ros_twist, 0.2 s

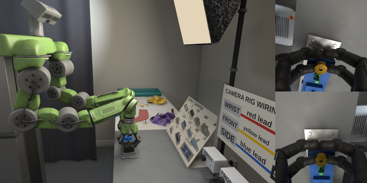R 482 -85 56, 0 0 -100, -100 0 0, 0, tips 19 -10 126, 18 4 124, -18 17 129, -18 -17 129. L 482 97 55, -1 0 -100, 98 20 -1, 0, tips 18 10 125, 18 -4 123, -18 -17 129, -18 17 129. Base. Camera 406 -982 604, 13 96 -25, 99 -13 2

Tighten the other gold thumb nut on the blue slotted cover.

right_twist: {linear: {x: -0.033, y: 0.008, z: -0.002}, angular: {x: 0.00, y: 0.00, z: -2.00}}
right_gripper: {position: 0.014}
right_thumb: {thumb_x: 0.000, thumb_y: -0.035, thumb_z: 0.026}
right_index: {index_x: 0.000, index_y: 0.068, index_z: 0.041}
right_middle: {middle_x: 0.000, middle_y: 0.061, middle_z: 0.039}
right_ring: {ring_x: 0.000, ring_y: -0.059, ring_z: 0.041}
left_twist: {linear: {x: 0.036, y: -0.003, z: 0.003}, angular: {x: -0.01, y: -0.01, z: -1.99}}
left_gripper: {position: 0.014}
left_thumb: {thumb_x: 0.000, thumb_y: 0.030, thumb_z: 0.022}
left_index: {index_x: 0.000, index_y: -0.061, index_z: 0.035}
left_middle: {middle_x: 0.000, middle_y: -0.061, middle_z: 0.042}
left_ring: {ring_x: 0.000, ring_y: 0.059, ring_z: 0.041}
cmd_vel: {linear: {x: 0.000, y: 0.000}, angular: {z: 0.00}}
